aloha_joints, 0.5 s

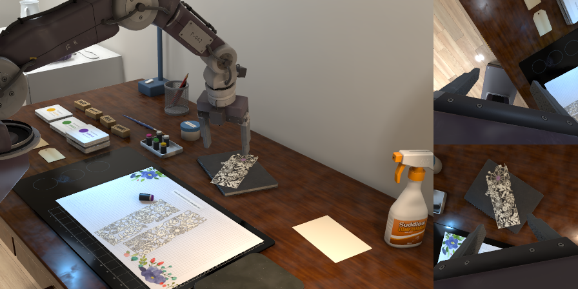R joints 48 62 67 14 37 -41, 455 -570 870, 27 -8 -96, -30 -96 0, 90. L joints -25 29 106 0 45 25, 397 31 972, 0 0 -100, 0 -100 0, 110. Torso joints 685. Camera -773 -631 1467, 90 6 -44, 8 -100 2
[-0.433, 0.502, 1.846, 0.000, 0.793, 0.434, 1.00, 0.837, 1.085, 1.174, 0.237, 0.648, -0.710, 0.82, 0.685]

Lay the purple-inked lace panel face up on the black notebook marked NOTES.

done
